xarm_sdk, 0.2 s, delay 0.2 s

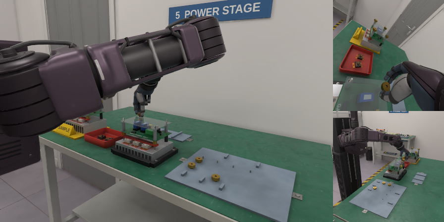R 518 40 126, 0 0 -100, 52 85 0, 25, tips 12 20 104, 20 58 105, 5 59 105, -8 34 54, -18 33 48. Base. Camera -59 -476 324, 80 55 -24, 57 -82 2
arm.set_servo_cartesian([518.1, 39.6, 126.3, -180.0, 0.1, 148.4])
arm.set_gripper_position(266)
arm.move_thumb(12.2, 20.5, 104.3)
arm.move_index(20.4, 57.9, 105.2)
arm.move_middle(5.4, 58.5, 105.5)
arm.move_ring(-8.2, 34.3, 54.4)
arm.move_little(-17.9, 32.8, 47.9)
base.move(0.0, 0.0, 0.0)

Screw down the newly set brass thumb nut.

arm.set_servo_cartesian([519.1, 39.1, 125.5, -179.9, -0.1, 196.1])
arm.set_gripper_position(153)
arm.move_thumb(12.2, 25.5, 104.3)
arm.move_index(20.3, 52.9, 105.1)
arm.move_middle(5.4, 52.5, 105.5)
arm.move_ring(-8.4, 34.4, 55.1)
arm.move_little(-17.7, 32.8, 50.0)
